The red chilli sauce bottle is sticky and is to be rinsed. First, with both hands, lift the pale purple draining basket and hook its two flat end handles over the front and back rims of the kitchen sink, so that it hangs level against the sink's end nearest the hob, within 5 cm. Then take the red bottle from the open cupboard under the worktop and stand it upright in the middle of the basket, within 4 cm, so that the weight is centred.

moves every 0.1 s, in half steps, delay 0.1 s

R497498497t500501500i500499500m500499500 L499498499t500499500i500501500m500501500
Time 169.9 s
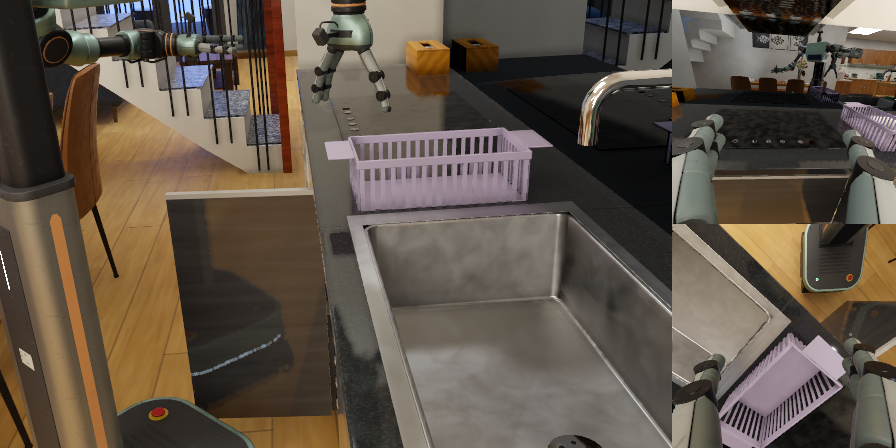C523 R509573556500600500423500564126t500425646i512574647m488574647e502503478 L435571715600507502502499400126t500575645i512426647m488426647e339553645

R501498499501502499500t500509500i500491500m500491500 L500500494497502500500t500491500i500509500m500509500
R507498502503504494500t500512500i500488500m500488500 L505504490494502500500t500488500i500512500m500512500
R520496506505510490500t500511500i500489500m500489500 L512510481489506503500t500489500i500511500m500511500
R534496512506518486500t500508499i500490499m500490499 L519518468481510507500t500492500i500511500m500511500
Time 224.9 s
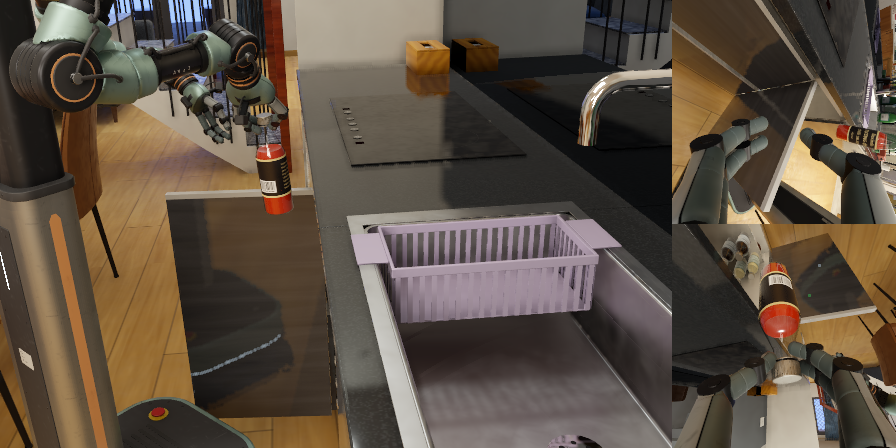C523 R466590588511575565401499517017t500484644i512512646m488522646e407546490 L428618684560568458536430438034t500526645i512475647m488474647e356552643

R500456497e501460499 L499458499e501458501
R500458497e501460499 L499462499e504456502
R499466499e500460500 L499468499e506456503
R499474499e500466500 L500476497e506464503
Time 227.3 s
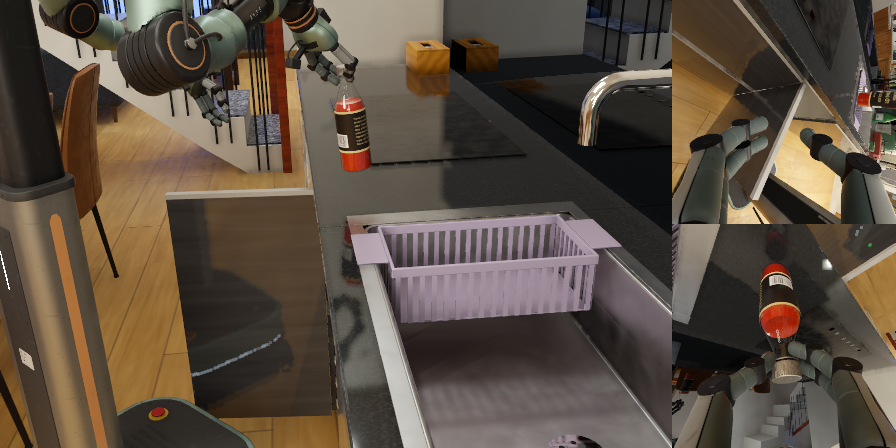C523 R507568587544576549426500567017t500484645i512513646m488522646e445540488 L428608684560568458536430438034t500526645i512475647m488474647e357539644

R560486462501538499500
R559488458500538500500
R556490458500538500500
R556492455499538499500
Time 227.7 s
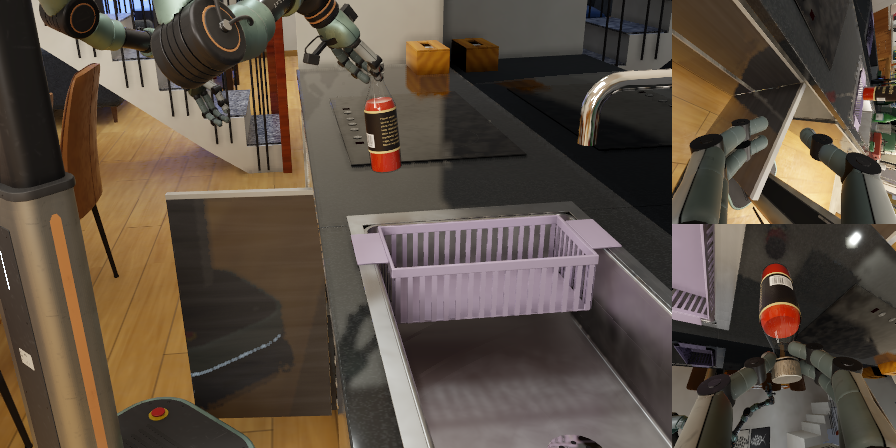C523 R521566579555576535447499585017t500484645i512512646m488522646e458537485 L428608684560568458536430438034t500526645i512475647m488474647e357539644

R554494452500536497500
R551496449500538497500
R548496446500538500500
R547498445500538500500
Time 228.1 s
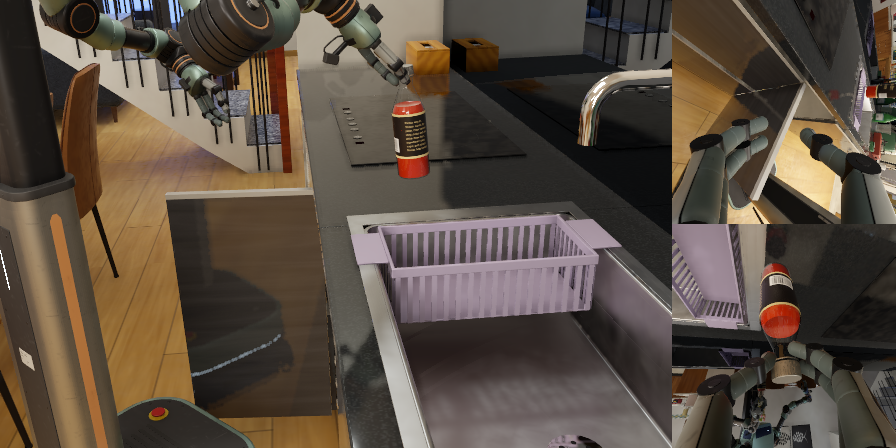C523 R533566569563575519472499596016t500484645i512512646m488522646e468532483 L428608684560568458536430438034t500526645i512475647m488474647e357539644

R547500445499536499500i500491497m500478490
R544502445499536499500
R543502440499538499500
R540504440499538499500
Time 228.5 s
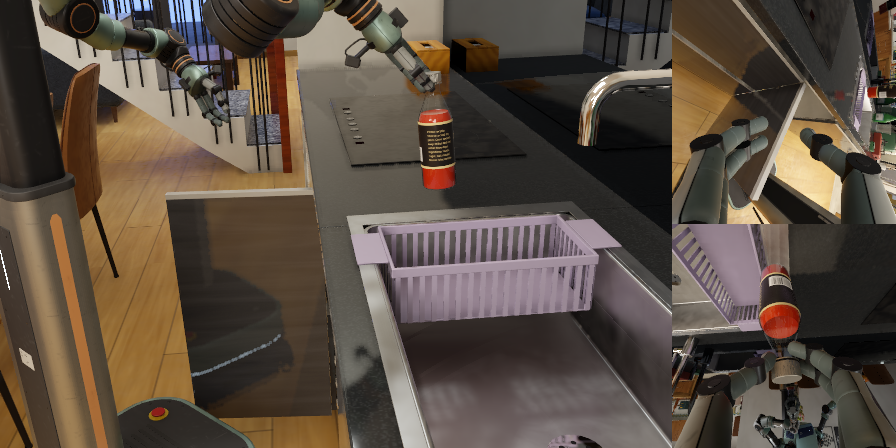C523 R543567557565576502498500600016t500484645i512512646m488522646e476526481 L428608684560568458536430438034t500526645i512475647m488474647e357539644

R541506439499538499500
R541510439501538499500
R538516436501538499500
R534522437500536500500
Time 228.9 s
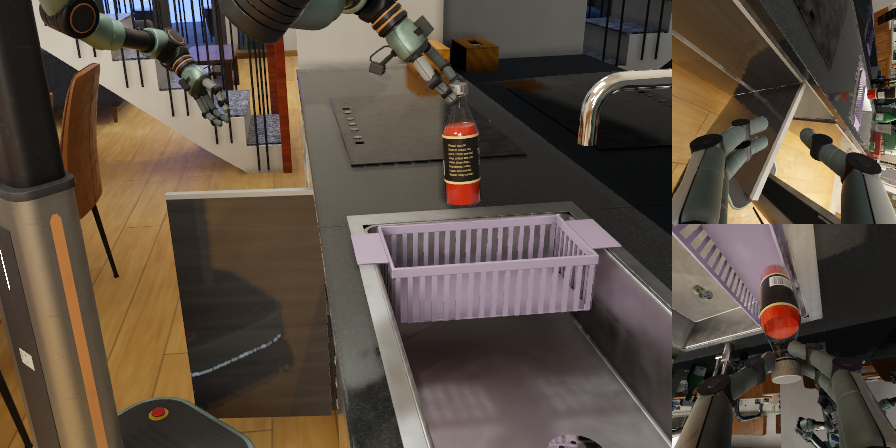C523 R553570544563576484526499597016t500484645i512512646m488522646e482521481 L428608684560568458536430438034t500526645i512475647m488474647e357539644

R527534444500532500500
R523546451501528499500
R511556462503520500500
R504558475503512500500
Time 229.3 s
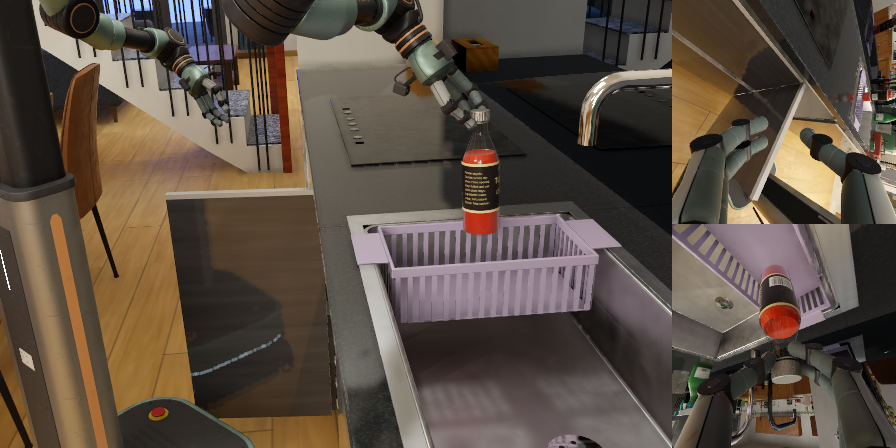C523 R559580532558576471547499589016t500484645i512512646m488522646e483522482 L428608684560568458536430438034t500526645i512475647m488474647e357539644

R499560482506508500500
R496556484506504500500
R498550486507500502500
R499548487507498502500
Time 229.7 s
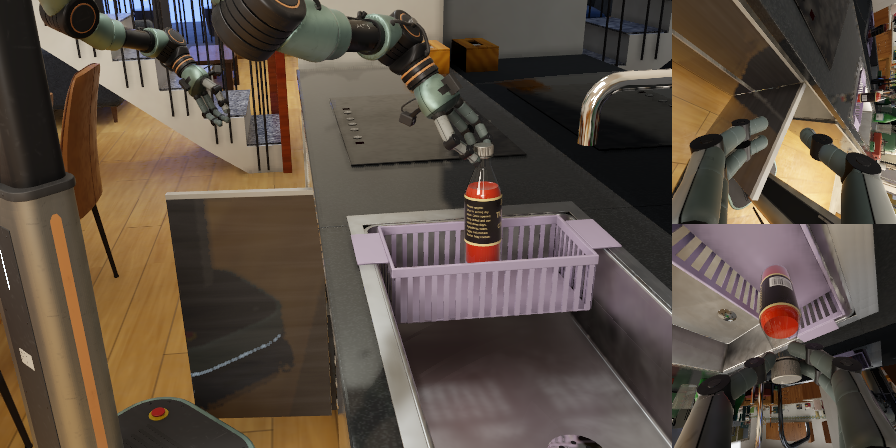C523 R560593528555578471551496586016t500484645i512512646m488522646e478528485 L428608684560568458536430438034t500526645i512475647m488474647e357539644

R499540490506498500500
R497536491506500500500
R497526494
R497518497
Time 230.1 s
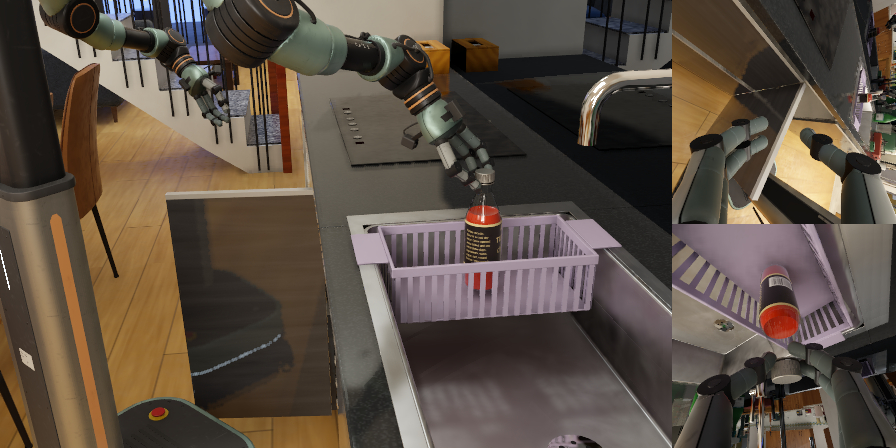C523 R561603526554580475551493586016t500484645i512512646m488522646e476530486 L428608684560568458536430438034t500526645i512475647m488474647e357539644

R497510500
R497502500
hold
hold
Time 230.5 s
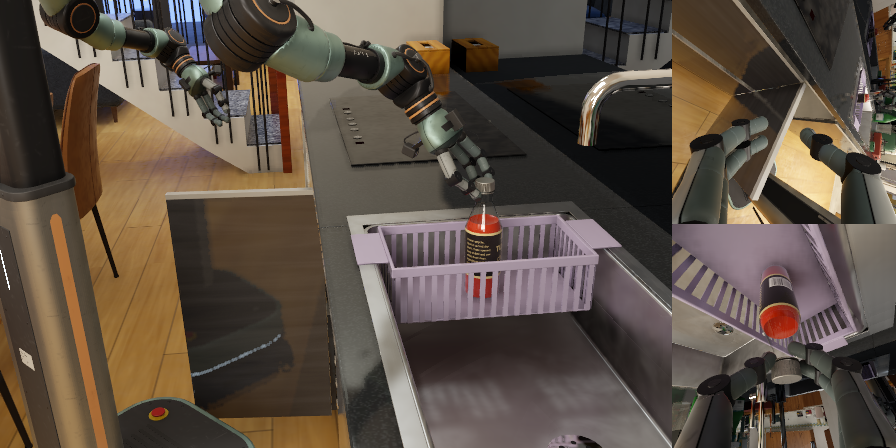C523 R561606526554580475551493586016t500484645i512512646m488522646e475532488 L428608684560568458536430438034t500526645i512475647m488474647e357539644

hold
hold
R493494501
R493492501
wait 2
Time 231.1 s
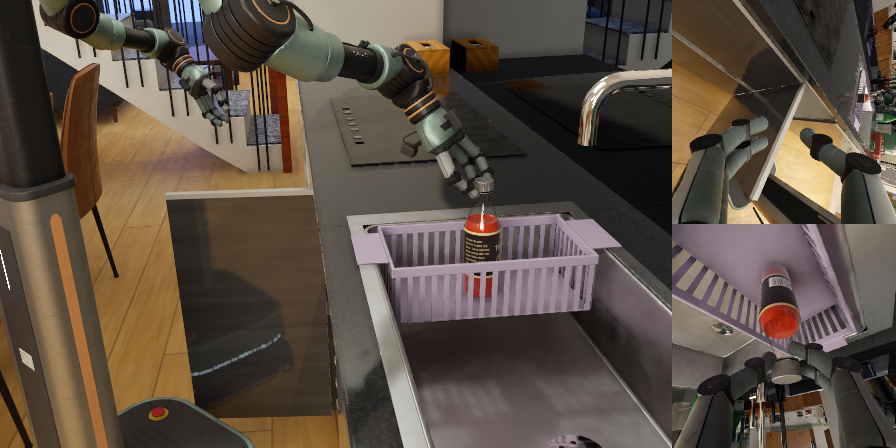C523 R561606526554580475551492586016t500484645i512512646m488522646e475532488 L428608684560568458536430438034t500526645i512475647m488474647e357539644

hold
R496496498
R497500500t500515493i500493497m500483493
Rt500505498i500498499m500494498
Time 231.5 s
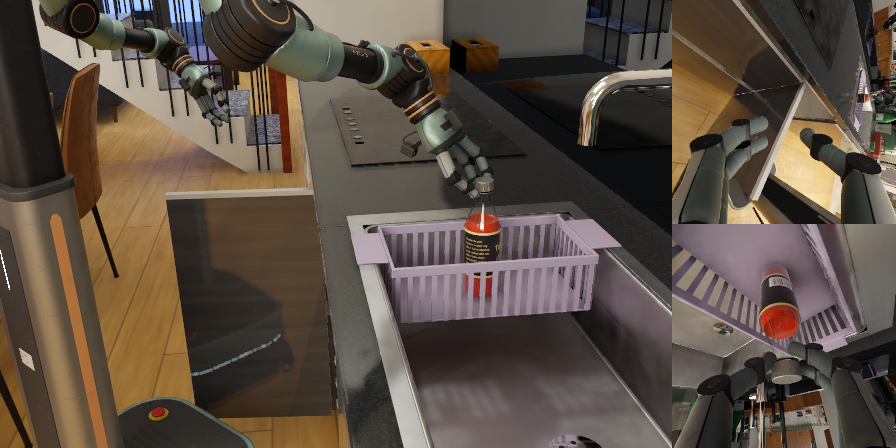C523 R560606526554580475551492586016t500484645i512512646m488522646e475532488 L428608684560568458536430438034t500526645i512475647m488474647e357539644

Rt500499500i500501500m500501500
Rt500498500i500502500m500502500
Rt500497500i500504500m500503500
Rt500496500i500505500m500503500
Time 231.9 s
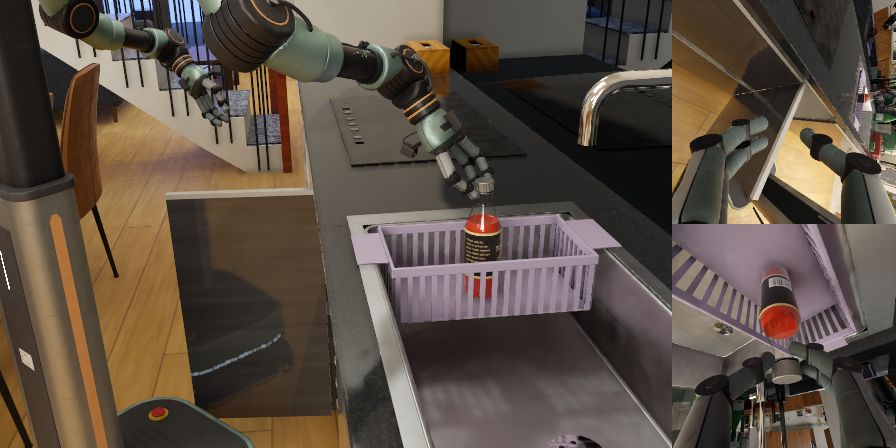C523 R561606526555580475551492586021t500481645i512513646m488525646e475532488 L428608684560568458536430438034t500526645i512475647m488474647e357539644

Rt500487500i500517500m500511500
Rt500485500i500518500m500512500
Rm500507500
Rt500495500m500501500
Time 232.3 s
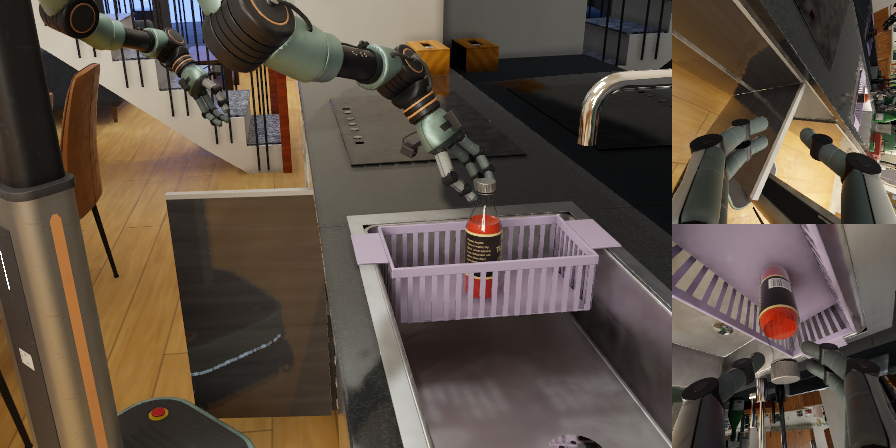C523 R560606526555580475551492586046t500468645i512529647m488535646e475532488 L428608684560568458536430438034t500526645i512475647m488474647e357539644

R496496498t500496500i500505500m500501500
R493492501
R489484503t500497500i500504500m500502500
R479472507
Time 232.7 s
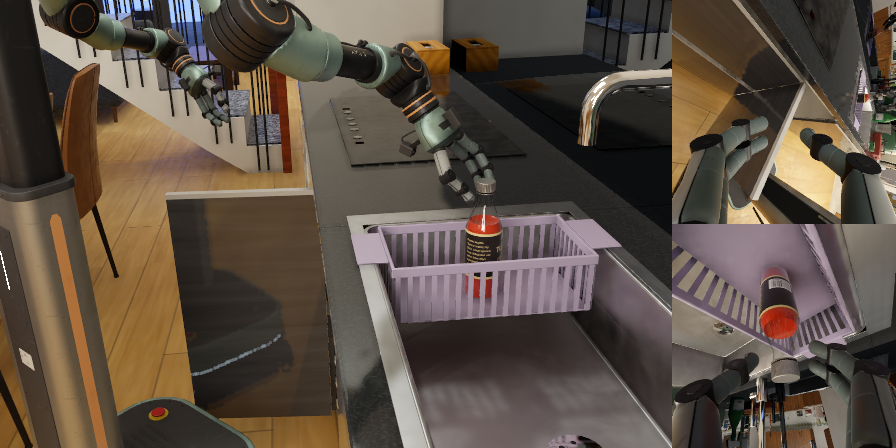C523 R559605526555580475551492586055t500463645i512536646m488536646e474531487 L428608684560568458536430438034t500526645i512475647m488474647e357539644

R470460512t500497500i500503500m500503500
R463448516
R459444517t500497500i500503500m500503500
R457442519i500502500
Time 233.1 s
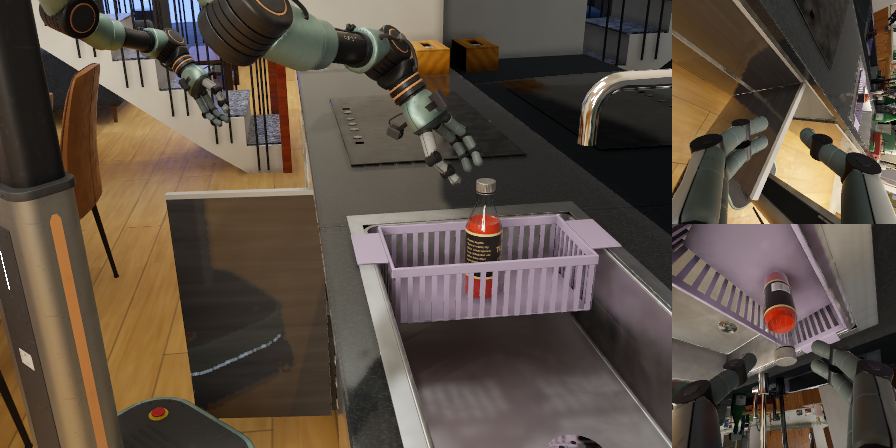C523 R552595529555580475551492586061t500460645i512538646m488538646e474528482 L428608684560568458536430438034t500526645i512475647m488474647e357539644

R459442517t500498500i500502500m500502500
R461448515
R466454513i500502500
R476466509i500501500m500501500
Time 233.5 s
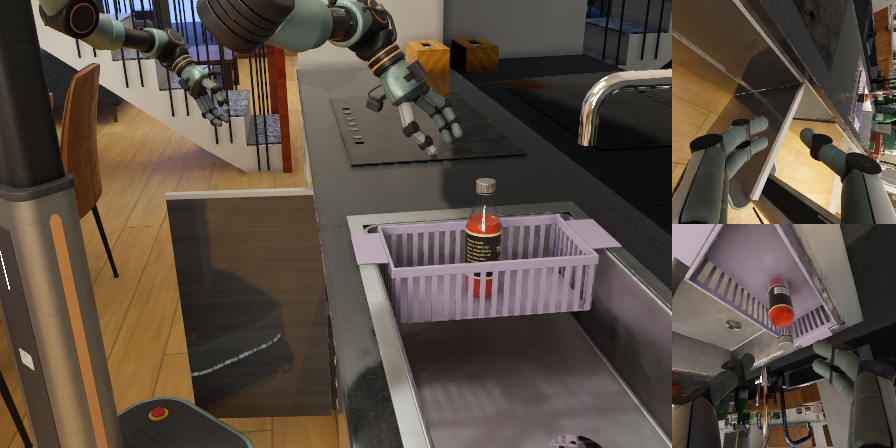C523 R545586533555580475550492586064t500459645i512540646m488540646e476524479 L428608684560568458536430438034t500526645i512475647m488474647e357539644

R484478507
hold
R497496500
hold
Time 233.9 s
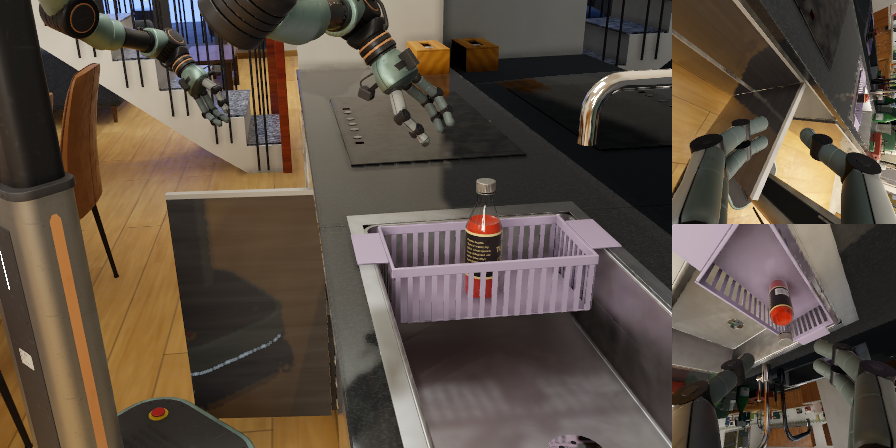C523 R543582534555580475551492586065t500459645i512541646m488540646e476523478 L428608684560568458536430438034t500526645i512475647m488474647e357539644

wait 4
R500498497
hold
hold
hold
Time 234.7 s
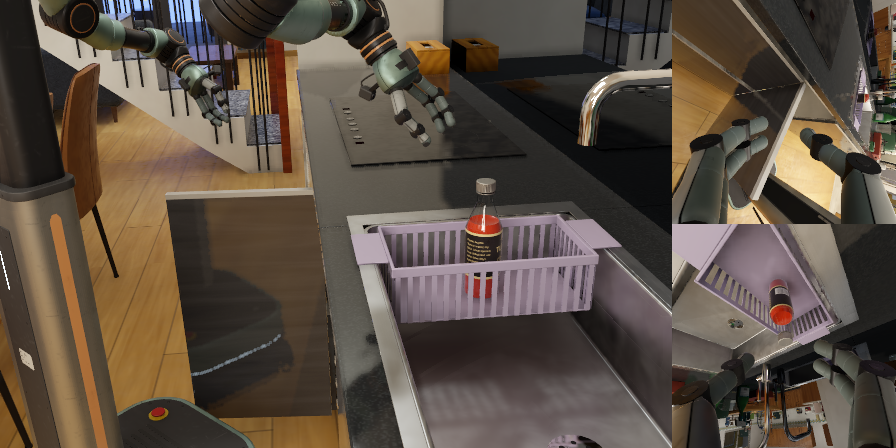C523 R543582534555580475551492586065t500459645i512541646m488540646e477522478 L428608684560568458536430438034t500526645i512475647m488474647e357539644

hold
hold
hold
hold
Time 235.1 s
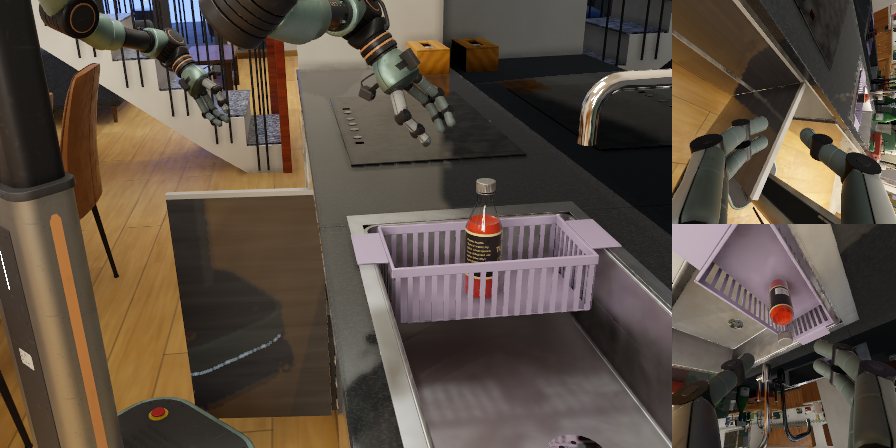C523 R543582534555580475551492586065t500459645i512541646m488540646e477522478 L428608684560568458536430438034t500526645i512475647m488474647e357539644

hold
hold
